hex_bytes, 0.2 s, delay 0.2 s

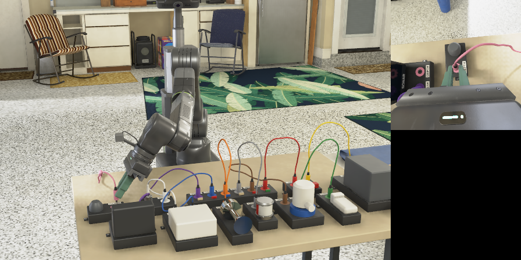R -231 635 1434, -54 82 -15, -26 1 97, 13. Base. Camera 710, 0 30 96, 100 1 0

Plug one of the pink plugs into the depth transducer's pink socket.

800800800800800800FFF800800800
